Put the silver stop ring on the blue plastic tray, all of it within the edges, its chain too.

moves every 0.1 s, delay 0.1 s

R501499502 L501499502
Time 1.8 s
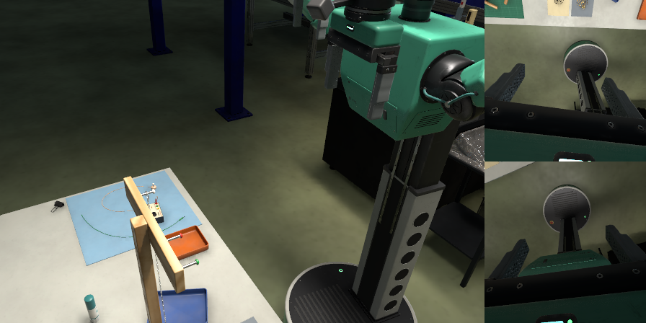C533 R542567504500600500464500593110e509526590 L544564397499600500464500593110e635523382

R498501499
R494504494499500502493
R488508487498499503500
R482510482498499503494
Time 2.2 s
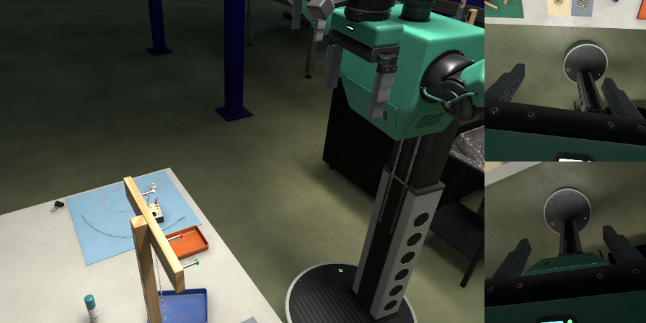C533 R540568502498600499464500593103e509526589 L544564397500600500464500593110e635523382

R476514476498499504500e493507483
R472517470497499506493e494506479
R470518467497498506500e493508477
R469518466497498506493
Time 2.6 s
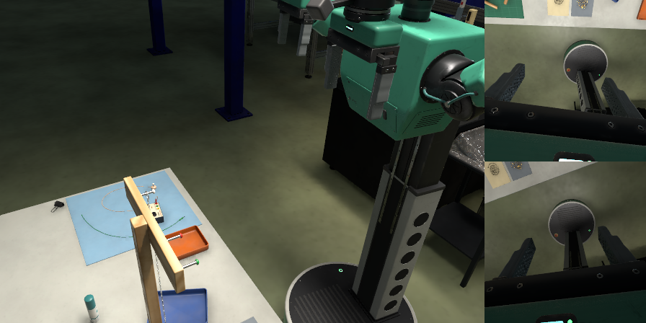C533 R528575490492600496463501593090e506529581 L543565397500600500464500593110e635523382

R468519467497499507500
R468519467496499507493
R468518467496498507500
R469518467496498507494e497510475
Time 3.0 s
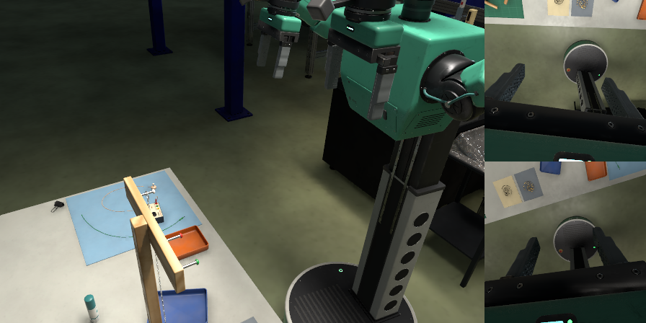C533 R514583474483598491460501592076e503534570 L544565397500600500464500593110e635523382

R469518467496498507500e498510475
R469518467497498506493e497513474
R468518466497499506500
R468518466496499507493
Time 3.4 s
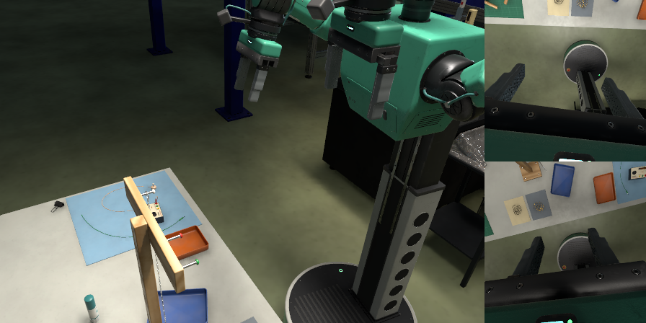C533 R500592459475596487458501591063e502538560 L544564397500600500464500593110e635523382

R468518467496498507500
R468517467496498507494
R469517467496498507500
R469518466496498507500
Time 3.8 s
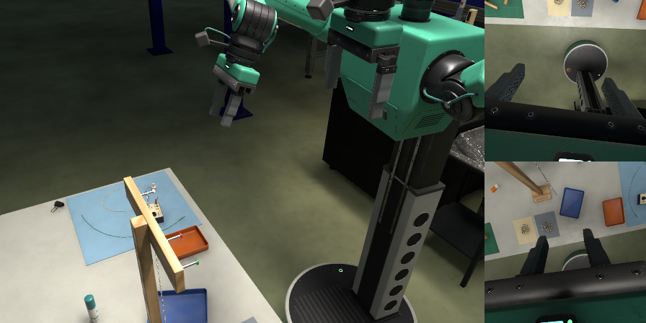C533 R485600444466592482456501590050e502545548 L544565397500600500464500593110e635523382

R469518466496499507500
R469517466496499506500
R468517466497498506500
R468517467497498507497
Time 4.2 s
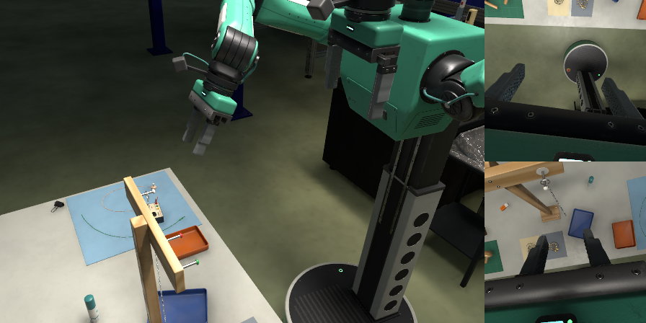C533 R472608428459588477454501589050e503554535 L544565397500600500464500593110e635523382

R472515470496499507500
R477512475496499506500
R481509481497499504500
R487506487498499503500
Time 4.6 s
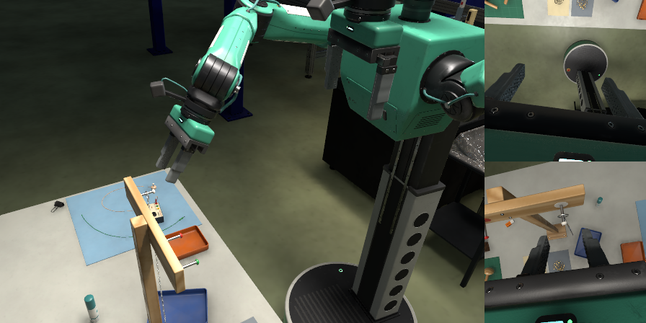C533 R459615415452583473452500588047e508563522 L544565397500600500464500593110e635523382

R493503493
hold
hold
hold
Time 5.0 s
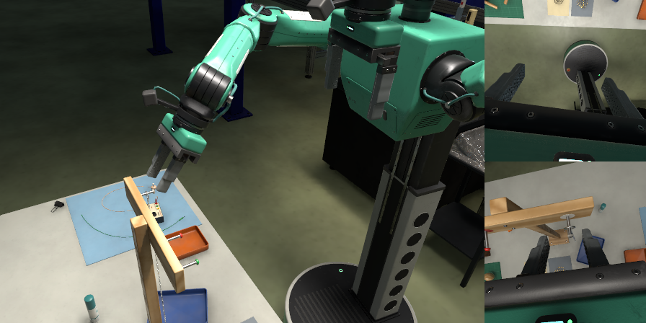C533 R456617412451582472451500587047e510567517 L544565397500600500464500593110e635523382

hold
hold
R502498503
hold
R501498503
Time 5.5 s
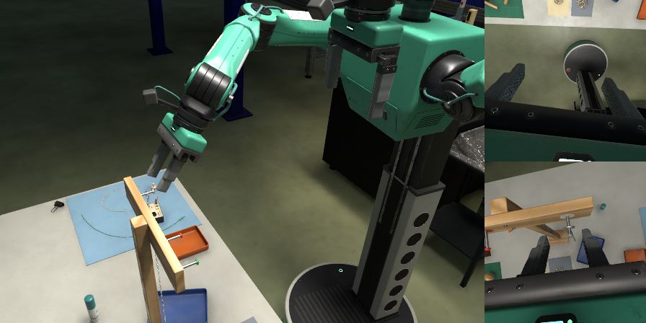C533 R457617412450582472451500587047e510567517 L544565397500600500464500593110e635523382

R501498503
hold
R501499502500500501491
R497506501
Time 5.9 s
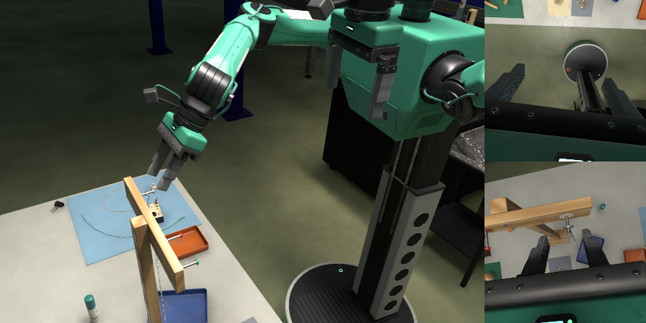C533 R457616413450582472451500587047e510567518 L544565397500600500464500593110e635523382

R491515501500500500494
R487521499
R487521497499500501500
R492514498
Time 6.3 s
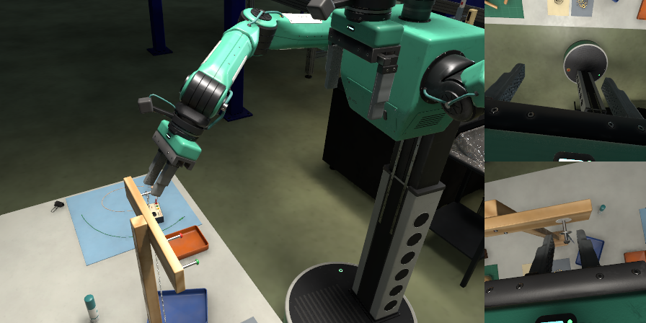C533 R453622412450582472451500587032e511571515 L544564397500600500464500593110e635523382

R497505501
hold
R502498503500500500490
hold
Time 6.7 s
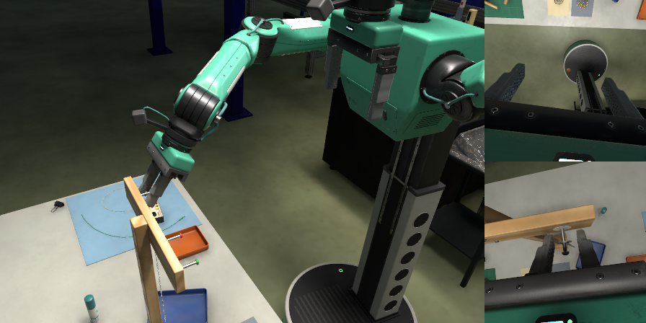C533 R450627411449581472451500587032e512575514 L544565397500600500464500593110e636523382

hold
hold
R502499502500500500497
hold
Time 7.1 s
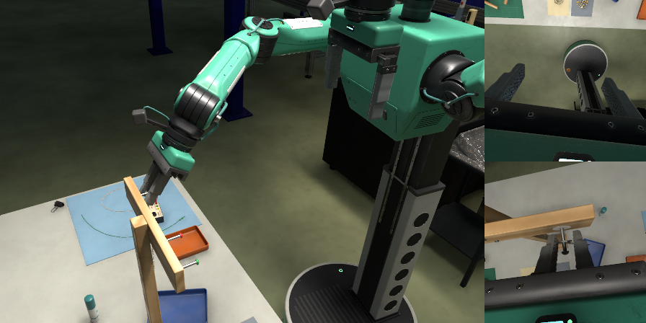C533 R450626411449582472451500587022e512575513 L544565397500600500464500593110e635523382

R502498503500500500497
R501498503
R501499502500500500490
R501499502500500500490
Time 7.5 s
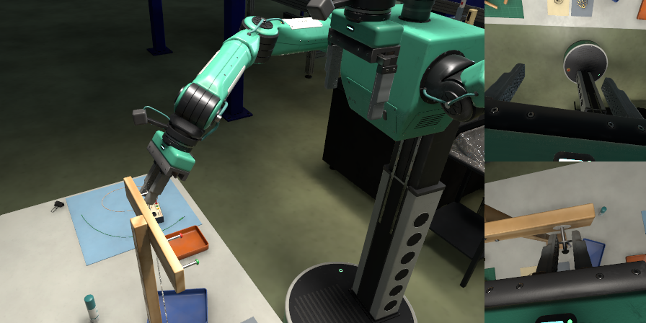C533 R450626411450582472451500587019e512575513 L544564397500600500464500593110e635523382

hold
hold
hold
hold
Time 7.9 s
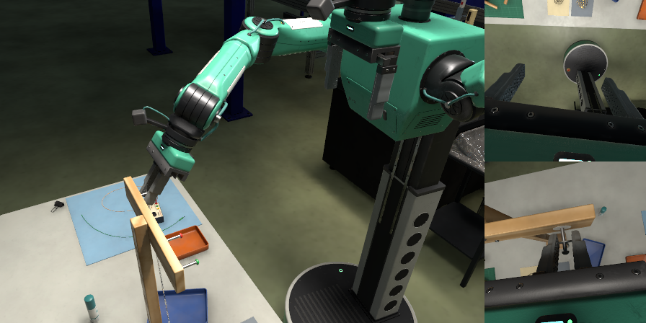C533 R450626411450582472451500587019e512575513 L544565397500600500464500593110e635523382

hold
hold
hold
R502497502
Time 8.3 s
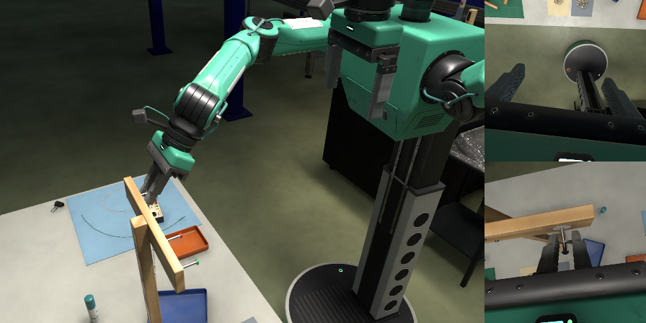C533 R450626411450582472451500587019e512575513 L544565397500600500464500593110e635523382

R502495502
R503495503
R505496504
R506497505
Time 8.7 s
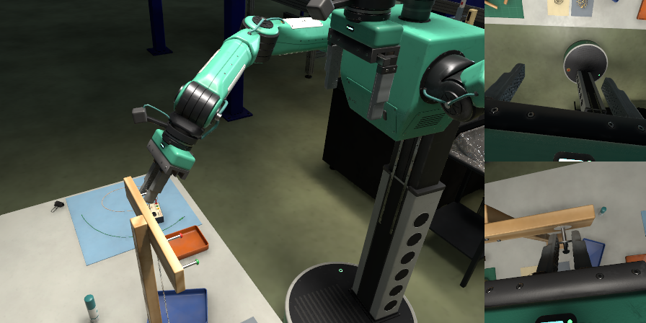C533 R451625411450582472451500587019e512574513 L544565397500600500464500593110e635523382

R507498506
R508499507
R509499507
R508499507
